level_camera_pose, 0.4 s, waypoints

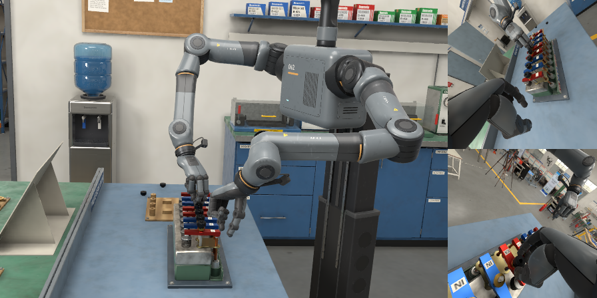R -58 541 1595, -1 100 -1, 49 0 -87, 20, tips 16 29 122, 25 67 124, 6 63 122, -13 42 57. L 29 503 1263, -13 98 -11, 66 0 -75, 13, tips 16 -26 123, 25 -67 125, 6 -43 74, -13 -40 67. Base. Camera 719, 1 23 97, 100 -5 0
R486635649499600499549500413020t500500500i500500500m500500500r500500500 L507626566487598489566500425013t500500500i500500500m500500500r500500500 B500500500

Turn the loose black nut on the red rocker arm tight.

R486635649500600500552500415021i500498499m500504502
